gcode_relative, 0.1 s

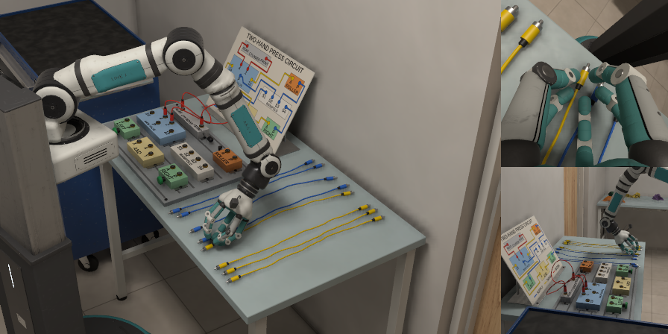R 299 -333 32, -70 10 -71, 35 91 -22, 29, tips 0 -22 147, 21 -7 147, 14 18 147, -13 18 147, -22 -7 147. Base. Camera -770 -1561 1346, 58 59 -55, 71 -70 0

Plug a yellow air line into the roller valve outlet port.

G91 G1 X-1.3 Y-0.3 Z-3.4 A0.0 B0.0 C0.0 S29.0
